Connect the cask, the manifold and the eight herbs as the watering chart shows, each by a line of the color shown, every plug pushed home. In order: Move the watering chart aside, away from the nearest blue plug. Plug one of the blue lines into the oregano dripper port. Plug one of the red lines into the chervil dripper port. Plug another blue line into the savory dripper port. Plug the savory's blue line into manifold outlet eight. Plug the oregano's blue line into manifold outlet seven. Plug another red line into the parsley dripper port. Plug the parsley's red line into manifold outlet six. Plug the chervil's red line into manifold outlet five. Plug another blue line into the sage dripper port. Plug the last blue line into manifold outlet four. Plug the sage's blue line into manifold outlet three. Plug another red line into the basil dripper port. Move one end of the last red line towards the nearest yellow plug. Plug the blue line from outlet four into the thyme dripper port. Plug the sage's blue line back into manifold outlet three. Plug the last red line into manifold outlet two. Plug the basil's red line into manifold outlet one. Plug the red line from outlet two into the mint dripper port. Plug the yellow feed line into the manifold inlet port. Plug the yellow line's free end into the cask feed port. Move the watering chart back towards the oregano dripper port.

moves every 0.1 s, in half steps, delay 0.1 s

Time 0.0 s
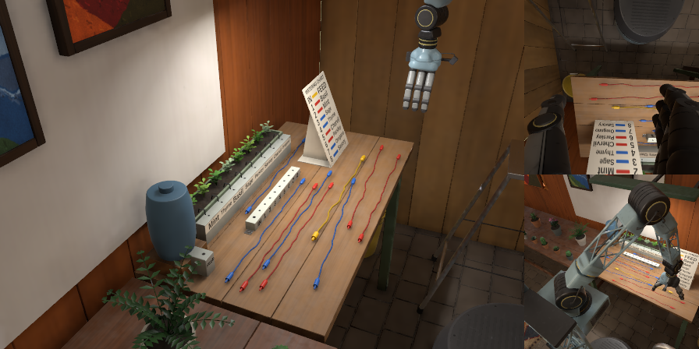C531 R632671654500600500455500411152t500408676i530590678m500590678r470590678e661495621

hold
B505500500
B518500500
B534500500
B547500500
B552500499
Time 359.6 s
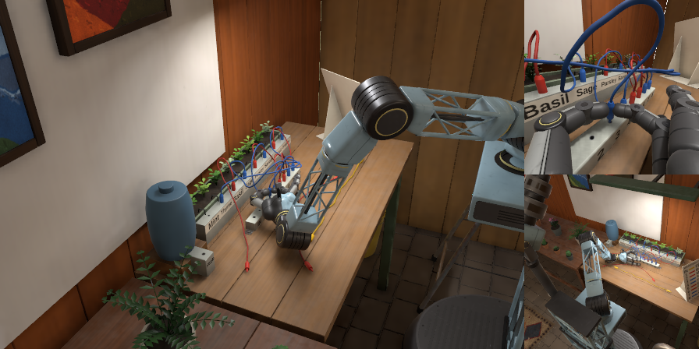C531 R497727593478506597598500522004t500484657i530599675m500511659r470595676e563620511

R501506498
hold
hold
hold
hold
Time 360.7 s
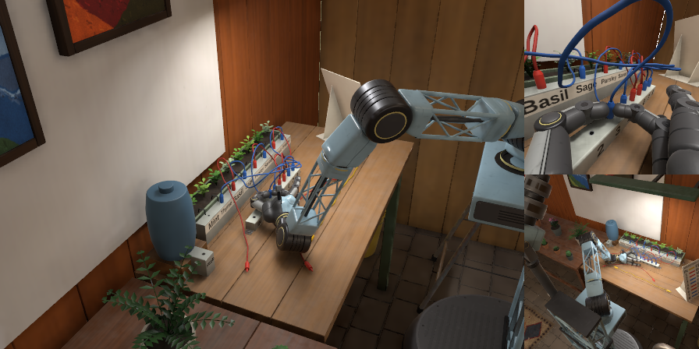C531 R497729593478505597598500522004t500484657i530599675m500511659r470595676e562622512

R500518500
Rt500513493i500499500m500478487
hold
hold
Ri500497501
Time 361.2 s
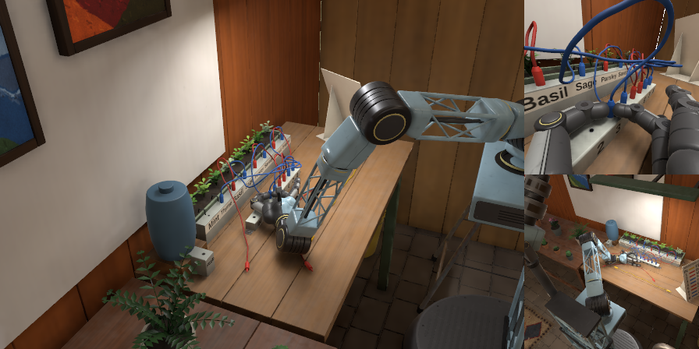C531 R497730593478505597598500522004t500484657i530598675m500511660r470595676e562623512

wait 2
R500506500t500512494i500501499m500481488r500503499e500508492
R500500500t500505497i500513493m500491494r500513493
Rt500496501i500517490m500504499r500524486
R501500496t500493500i500522486m500509500r500521487
R506496479t500493501i500519486m500510500r500515489
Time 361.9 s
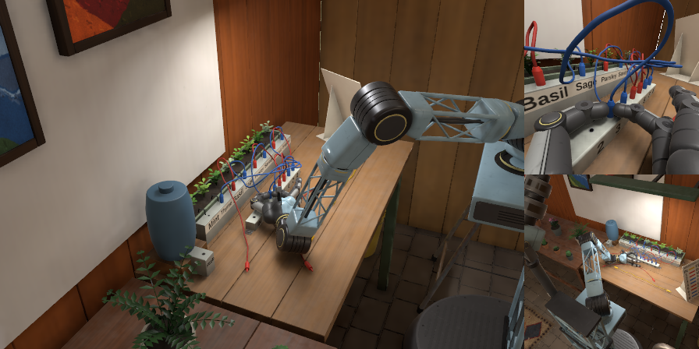C531 R497730593478506597598500522005t500483657i530606670m500512659r470607670e562623511

R511492455t500494501m500507501r500509492
R516488432491498495500t500498501i500506495m500502501r500506495
R520488418483496489500
R523484415471496479500t500501500
R523484415463496470500
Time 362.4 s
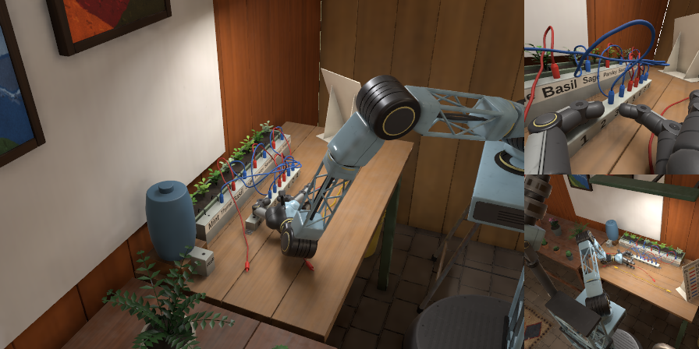C531 R500728581476512596597498524021t500477658i530625657m500521660r470625657e566615507

R521482421458496467500
R523480430455496468500
R526472439453498469500
R530466446450500471500
R527472445448502472500
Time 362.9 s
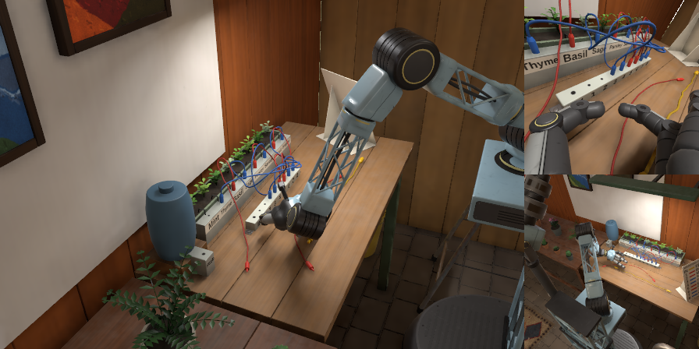C531 R506725560481550584593482532020t500477658i530625657m500521660r470625657e575589517

R520484439447504476500
R515498434445504480500
R516504432443504481500
R520504431442504485500
R523502430441504489500
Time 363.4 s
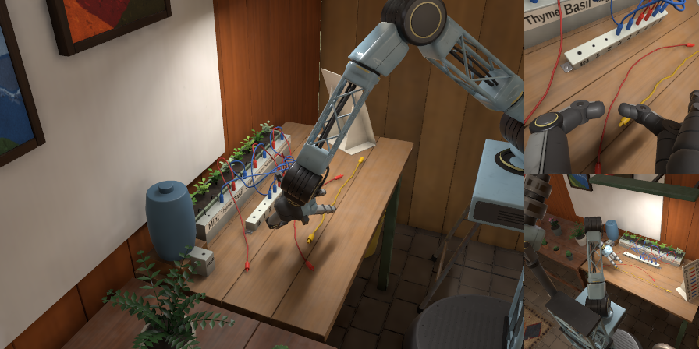C531 R512722543495585553590481539020t500477658i530625657m500521660r470625657e582574538

R528500427442502493500e519478591
R530502426443500494500e515486590
R530510427449500495500e507500583
R527522435457500496500e494520584
R519534458472500496500e482534570
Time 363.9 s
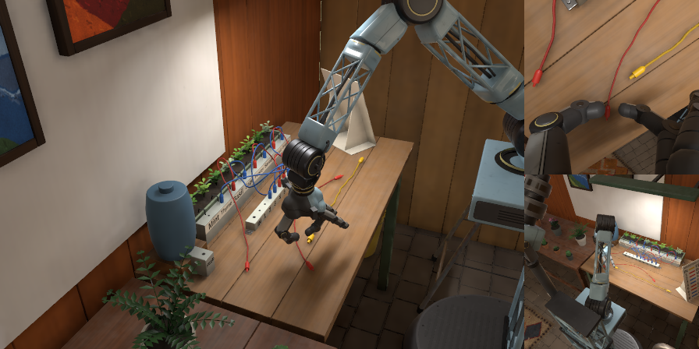C531 R519723523501600510590495544020t500478658i530625657m500521660r470625657e586570558

R509540482e475536543
R503530497
hold
hold
hold
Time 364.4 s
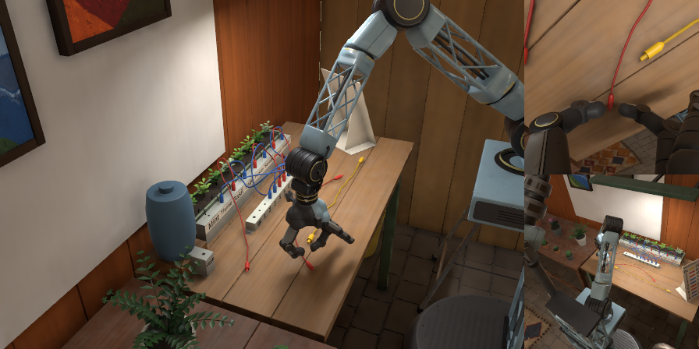C531 R522730517503600498590499544020t500478658i530625657m500521660r470625657e582576567

hold
hold
hold
R504526493499506502500
R508548488499514502500
R508552488
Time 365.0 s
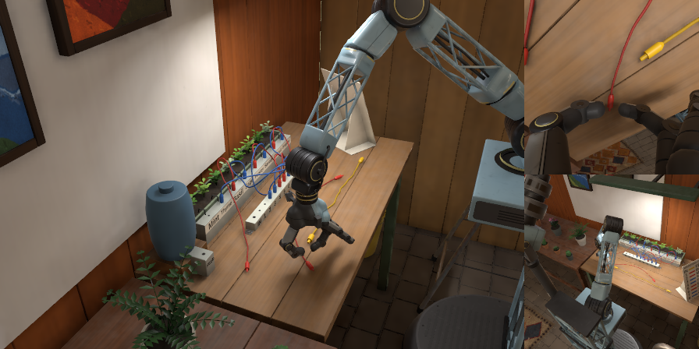C531 R522731517502600497590499543020t500478658i530625657m500521660r470625657e582576566

R504538495
R502526501
R500522500
hold
hold
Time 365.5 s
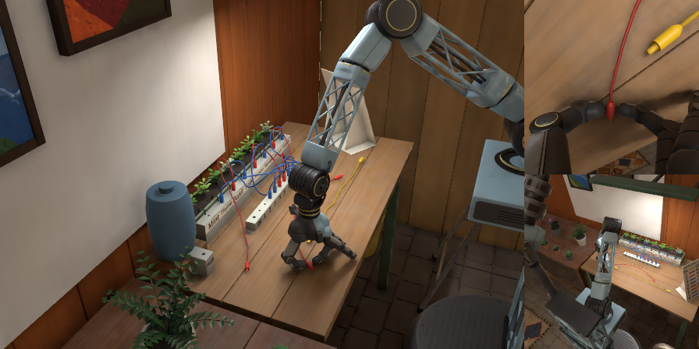C531 R523741515502600497592500538019t500478658i530625657m500521660r470625657e577581563

Rt500501500m500499500
Rt500504500m500496500
hold
Rm500496501
R501504502t500503501m500496501
Rt500503501m500496501
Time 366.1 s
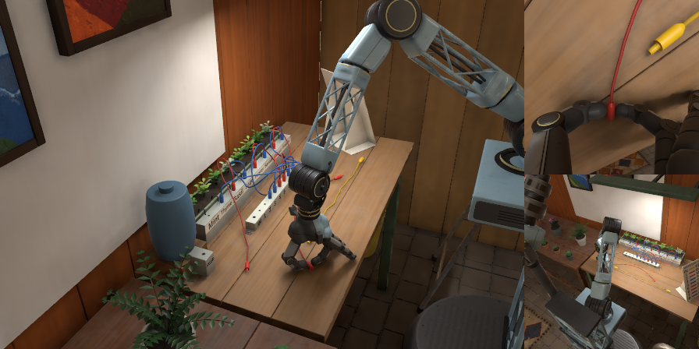C531 R523741515501600497592500539012t500481657i530625657m500516659r470625657e577581563

Rt500503500m500496500
Rt500501499i500499501m500497498r500499501
Rt500506496i500494505m500489493r500495504
Rt500510493i500493506m500481488r500493506
Rt500512493i500492506m500481488r500493506
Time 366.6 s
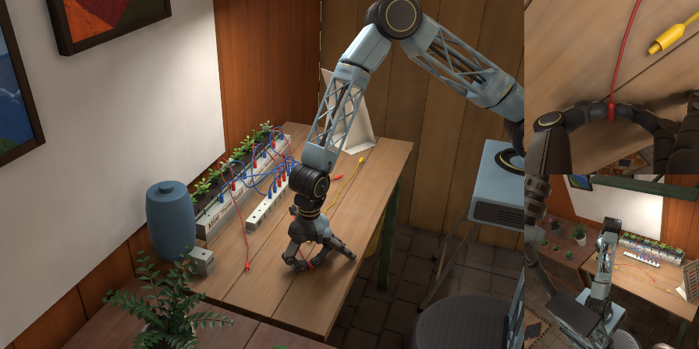C531 R523741515501600497592500539007t500483657i530623658m500513659r470623658e577581563

Rt500512494i500492506m500481489r500492506
Ri500492506r500492506
Rt500512494i500492506r500492506
Rt500513493i500492506m500480489r500492506
Rt500511495m500483491
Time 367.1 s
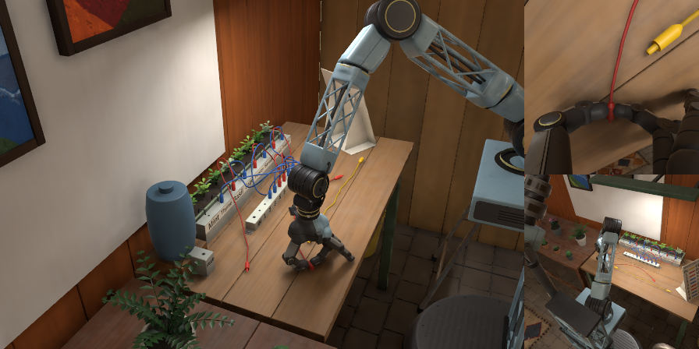C531 R523741515503600498592498538005t500484657i530619662m500512658r470617663e577582563

R498502499t500509496i500492506m500486493r500492506
R498496499t500506497m500489495
R498490499t500504498i500492506m500493497r500495504
R500480500t500502499i500492505m500496498r500499500
R500470500i500497502r500504497
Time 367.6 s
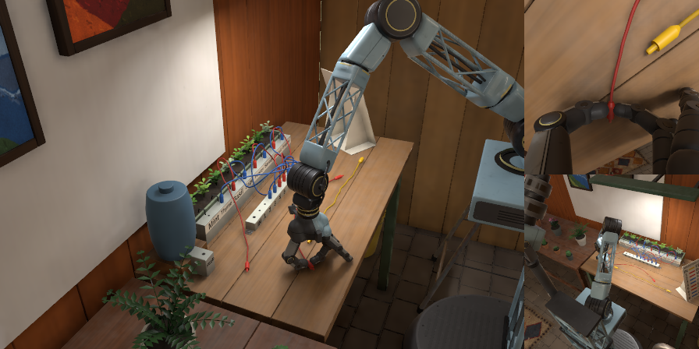C531 R523740515503600498592498538006t500484657i530613667m500513660r470612667e577581564

R500460500i500502498r500506495
R500458500i500505497r500508494
R500472500i500505497
Rr500505496e506494500
hold
